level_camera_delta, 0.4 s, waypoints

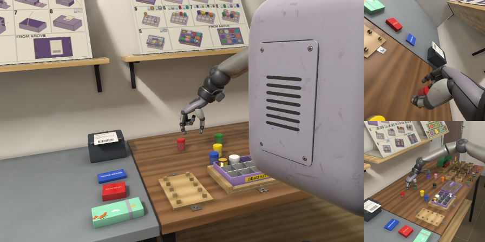R 16 279 901, 0 100 0, -99 0 11, 24, tips 12 14 104, 13 65 106, 5 37 62, -8 34 55. Base. Camera 367, -2 26 97, 100 7 0

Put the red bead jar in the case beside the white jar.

R463510552501555500501t500500500i500500500m500500500r500500500 B500500500
